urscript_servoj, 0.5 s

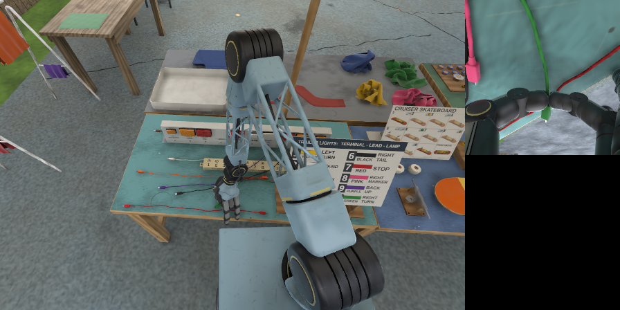R joints -17 64 7 124 91 13 74, 411 249 872, -22 26 -94, -83 -55 4, 0, tips 0 -5 157, 30 100 174, 0 17 158, -30 97 176. Torso joints 769. Base. Head -2 57. Camera 9 201 1908, 55 -1 -83, -3 -100 0
servoj([-0.2898, 1.1124, 0.1145, 2.1642, 1.5963, 0.2235, 1.2966])
rq_move(255)
set_thumb([0.000, -0.005, 0.157])
set_index([0.030, 0.100, 0.174])
set_middle([0.000, 0.017, 0.158])
set_ring([-0.030, 0.097, 0.176])
set_torso([0.769])
set_base([0.000, 0.000, 0.0000])
set_head([-0.0274, 0.9878])

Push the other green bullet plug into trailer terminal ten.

servoj([-0.2594, 1.1570, 0.1283, 2.1151, 1.5337, 0.2104, 1.3278])
set_thumb([0.000, 0.003, 0.152])
set_index([0.030, 0.101, 0.173])
set_middle([0.000, 0.004, 0.153])
set_base([0.000, 0.000, 0.0006])
set_head([-0.0289, 0.9874])
